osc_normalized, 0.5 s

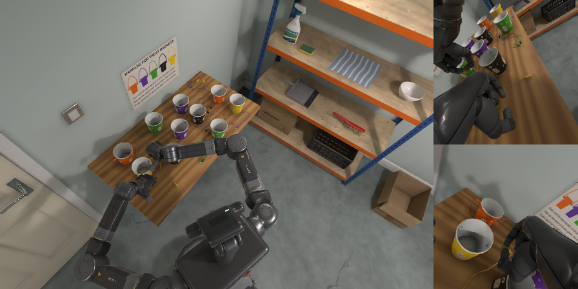R 616 -34 974, 16 5 -99, 95 26 17, 0, tips 18 36 106, 19 54 108, 6 45 63, -10 43 56, -22 41 51. L 479 59 937, -5 -3 -100, -47 88 0, 11, tips 17 -28 106, 18 -66 108, 6 -44 74, -10 -40 66, -21 -39 60. Base. Camera -36 133 2143, 38 -36 -85, -60 -79 7

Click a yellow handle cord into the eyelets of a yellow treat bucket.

[0.000, 0.000, 0.000, 0.000, 0.000, 0.000, 1.00, 0.000, 0.000, 0.000, 0.000, 0.000, 0.000, 0.000, 0.000, 0.000, 0.000, 0.000, 0.000, 0.000, 0.000, 0.000, 0.000, 0.000, 0.000, 0.000, 0.000, 0.000, 0.76, 0.000, 0.000, 0.000, 0.000, 0.000, 0.000, 0.000, 0.000, 0.000, 0.000, 0.000, 0.000, 0.000, 0.000, 0.000, 0.000, 0.000, 0.000]
